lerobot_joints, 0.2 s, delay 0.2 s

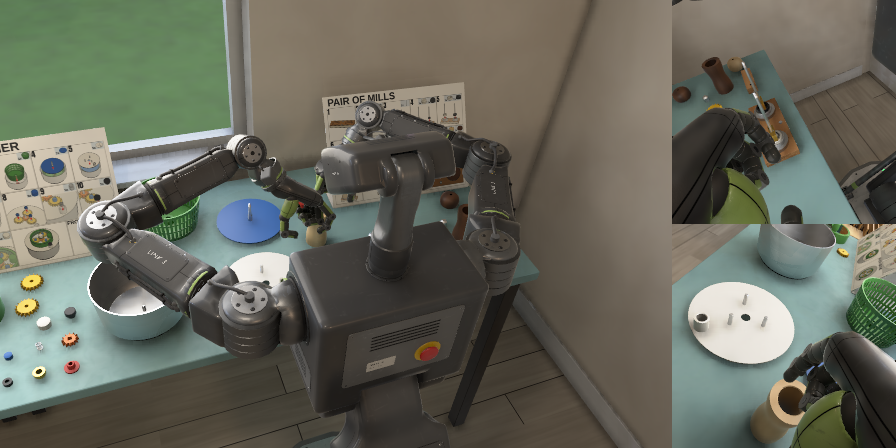R joints 87 35 -85 77 124 -77 -46, 481 -97 142, -26 0 -97, 1 100 0, 45, tips 15 6 124, 15 88 125, 7 44 74, -10 41 66, -22 39 60. L joints 92 40 -79 114 126 -70 -12, 302 34 218, -38 1 -92, 3 100 0, 24, tips 17 -19 107, 17 -74 108, 7 -44 74, -10 -41 66, -21 -39 60. Torso joints 368. Base. Camera -544 343 1079, 68 -30 -67, -35 -94 6
{"right_j1.pos": 87.3, "right_j2.pos": 34.6, "right_j3.pos": -85.2, "right_j4.pos": 76.9, "right_j5.pos": 123.7, "right_j6.pos": -77.3, "right_j7.pos": -45.8, "right_grip.pos": 47, "right_thumb_x.pos": 14.8, "right_thumb_y.pos": 5.9, "right_thumb_z.pos": 124.3, "right_index_x.pos": 14.6, "right_index_y.pos": 87.8, "right_index_z.pos": 125.3, "right_middle_x.pos": 6.7, "right_middle_y.pos": 43.9, "right_middle_z.pos": 73.9, "right_ring_x.pos": -9.6, "right_ring_y.pos": 40.6, "right_ring_z.pos": 66.3, "right_little_x.pos": -21.6, "right_little_y.pos": 39.3, "right_little_z.pos": 59.6, "left_j1.pos": 91.6, "left_j2.pos": 39.9, "left_j3.pos": -78.6, "left_j4.pos": 114.0, "left_j5.pos": 125.6, "left_j6.pos": -70.2, "left_j7.pos": -11.6, "left_grip.pos": 25, "left_thumb_x.pos": 16.6, "left_thumb_y.pos": -19.5, "left_thumb_z.pos": 106.8, "left_index_x.pos": 16.8, "left_index_y.pos": -74.3, "left_index_z.pos": 108.0, "left_middle_x.pos": 6.5, "left_middle_y.pos": -43.5, "left_middle_z.pos": 73.7, "left_ring_x.pos": -9.6, "left_ring_y.pos": -40.6, "left_ring_z.pos": 66.0, "left_little_x.pos": -21.0, "left_little_y.pos": -39.4, "left_little_z.pos": 59.5, "t1.pos": 368.1, "forward.pos": 0.0, "left.pos": 0.0, "turn_left.pos": 0.0}

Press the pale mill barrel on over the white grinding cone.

{"right_j1.pos": 87.8, "right_j2.pos": 26.6, "right_j3.pos": -84.5, "right_j4.pos": 66.4, "right_j5.pos": 122.9, "right_j6.pos": -79.3, "right_j7.pos": -47.6, "right_grip.pos": 46, "right_thumb_x.pos": 14.8, "right_thumb_y.pos": 6.0, "right_thumb_z.pos": 124.3, "right_index_x.pos": 14.7, "right_index_y.pos": 88.0, "right_index_z.pos": 125.3, "right_middle_x.pos": 6.6, "right_middle_y.pos": 43.9, "right_middle_z.pos": 74.0, "right_ring_x.pos": -9.6, "right_ring_y.pos": 40.6, "right_ring_z.pos": 66.4, "right_little_x.pos": -21.5, "right_little_y.pos": 39.3, "right_little_z.pos": 59.7, "left_j1.pos": 91.6, "left_j2.pos": 39.9, "left_j3.pos": -78.6, "left_j4.pos": 114.1, "left_j5.pos": 125.6, "left_j6.pos": -70.1, "left_j7.pos": -11.5, "left_grip.pos": 26, "left_thumb_x.pos": 16.7, "left_thumb_y.pos": -19.3, "left_thumb_z.pos": 106.8, "left_index_x.pos": 16.9, "left_index_y.pos": -74.4, "left_index_z.pos": 108.0, "left_middle_x.pos": 6.5, "left_middle_y.pos": -43.1, "left_middle_z.pos": 73.3, "left_ring_x.pos": -9.6, "left_ring_y.pos": -40.6, "left_ring_z.pos": 65.5, "left_little_x.pos": -20.8, "left_little_y.pos": -39.4, "left_little_z.pos": 59.5, "t1.pos": 368.0, "forward.pos": 0.0, "left.pos": 0.0, "turn_left.pos": 0.0}
